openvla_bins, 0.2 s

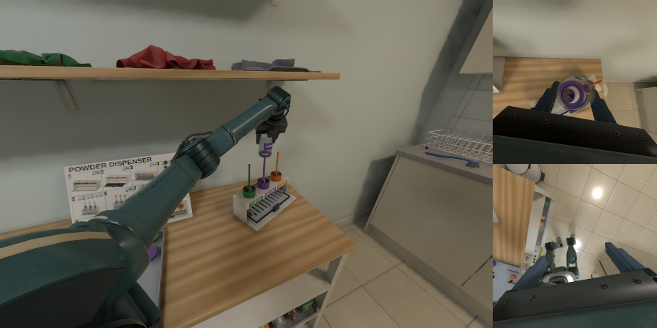R 422 17 92, 0 89 45, 83 25 -50, 110. L 80 -98 684, -8 48 88, 99 -7 13, 57. Base. Head 34 27. Camera 553, 0 -89 -45

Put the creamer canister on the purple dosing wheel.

128 128 128 128 128 128 255 128 151 141 128 128 128 122 128 128 128 128 128
